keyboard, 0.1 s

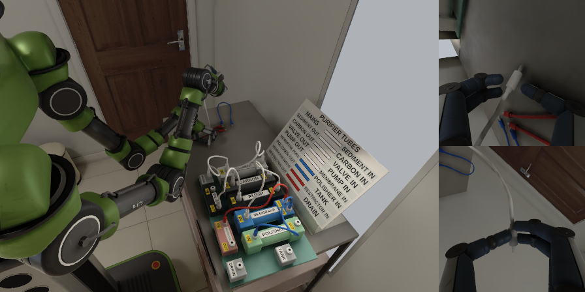R -14 504 929, 2 22 97, -70 -69 17, 3, tips 0 -9 125, 12 10 131, -12 12 132. L -35 885 943, 67 73 -15, -67 68 29, 26, tips 0 22 129, 12 -21 131, -12 -21 131. Base. Camera 1757, 1 70 72, 100 -1 0

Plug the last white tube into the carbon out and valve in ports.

R> x3 L> x6 thumb 0 -4 0 index 0 5 0 middle 0 4 0
